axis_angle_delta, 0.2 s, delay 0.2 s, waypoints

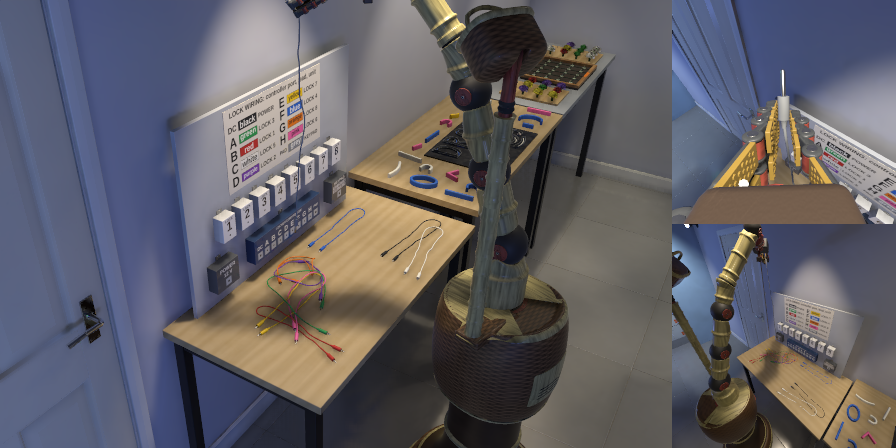R 562 314 978, 48 72 -51, 83 -56 0, 12. Base. Camera -832 1452 1453, 62 -57 -54, -67 -74 1

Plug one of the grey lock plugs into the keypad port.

position: -0.3 0.0 0.1; rotation: -0.75 0.54 0.37 0.6; gripper: 0.0
base: 0.0 0.0 0.0
